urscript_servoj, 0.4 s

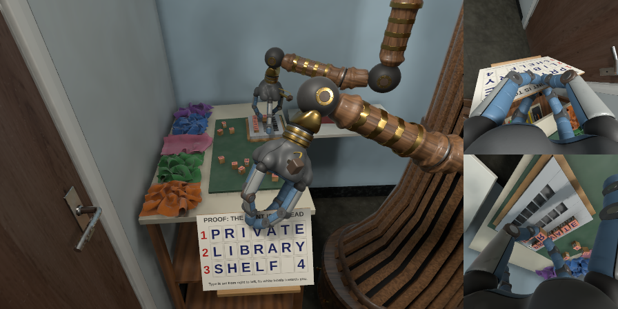R joints 65 -4 -45 107 -8 -93 -24, 535 -410 868, 14 -15 -98, 99 7 14, 19, tips 0 -18 179, 137 0 164, 0 20 179, -137 0 165. L joints -49 -11 49 125 -19 -88 -141, 587 402 1028, 48 43 -76, 58 49 65, 4, tips 0 12 175, 11 0 175, 0 -12 176, -11 -1 176. Torso joints 556. Base. Camera 575 835 1484, 9 -83 -55, -100 -6 -8
servoj([1.1277, -0.0676, -0.7876, 1.8642, -0.1409, -1.6241, -0.4250]) # right
rq_move(230) # right
set_thumb([0.000, -0.018, 0.179]) # right
set_index([0.137, 0.000, 0.164]) # right
set_middle([0.000, 0.020, 0.179]) # right
set_ring([-0.137, 0.000, 0.165]) # right
servoj([-0.8556, -0.1913, 0.8558, 2.1848, -0.3314, -1.5317, -2.4628]) # left
rq_move(250) # left
set_thumb([0.000, 0.012, 0.175]) # left
set_index([0.011, 0.000, 0.175]) # left
set_middle([0.000, -0.012, 0.176]) # left
set_ring([-0.011, -0.001, 0.176]) # left
set_torso([0.556])
set_base([0.000, 0.000, 0.0000])

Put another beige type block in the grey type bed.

servoj([1.1290, -0.0685, -0.7848, 1.8615, -0.1385, -1.6212, -0.4271]) # right
rq_move(250) # right
set_thumb([0.000, -0.016, 0.178]) # right
set_middle([0.000, 0.016, 0.178]) # right
servoj([-0.8563, -0.1917, 0.8550, 2.1857, -0.3338, -1.5323, -2.4627]) # left
rq_move(255) # left
set_thumb([-0.005, -0.009, 0.160]) # left
set_index([-0.024, -0.019, 0.144]) # left
set_middle([0.017, 0.026, 0.142]) # left
set_ring([0.023, 0.014, 0.147]) # left
set_base([0.000, 0.000, -0.0003])
